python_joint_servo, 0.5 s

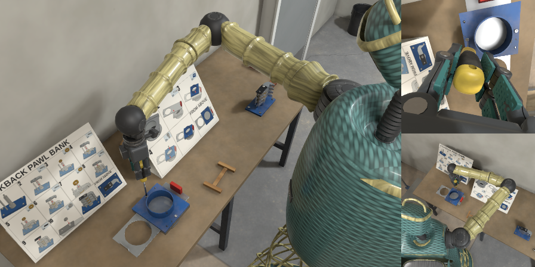R joints 93 45 82 115 -91 -84 36, 660 -129 1093, 0 0 -100, -56 83 0, 31. Torso joints 813. Base. Camera 377 542 2028, 8 -67 -74, -99 -12 0
arm.servo_j([1.621, 0.788, 1.437, 2.012, -1.583, -1.470, 0.622])
arm.gripper.move(0.031)
torso.move(0.813)
base.move(0.000, 0.000, 0.000)

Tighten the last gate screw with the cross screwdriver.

arm.servo_j([1.651, 0.786, 1.401, 2.015, -1.573, -1.450, -0.436])
arm.gripper.move(0.010)
